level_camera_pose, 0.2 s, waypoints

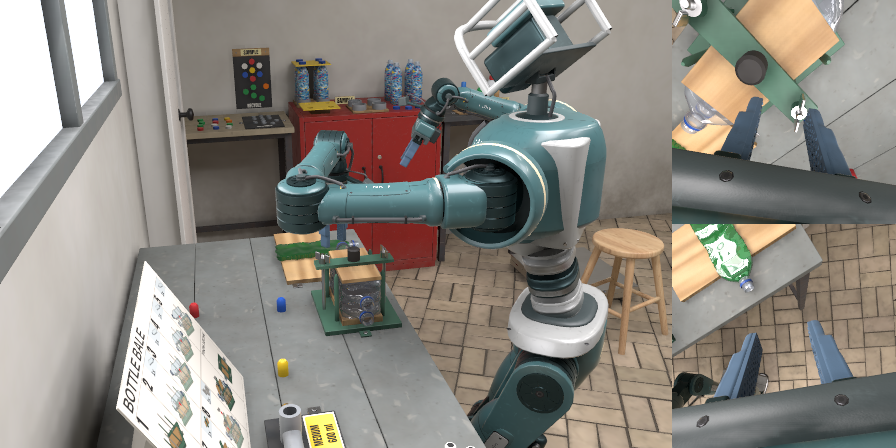R 180 480 1724, -47 88 8, 14 -1 99, 44. L -16 544 1323, 0 100 0, -70 0 -71, 40. Base. Camera 728, -1 36 93, 100 2 0
R545620681453588508514499599044 L496636581500600500430500429040 B500500500

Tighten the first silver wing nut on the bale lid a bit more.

L498636581500600500443500418040
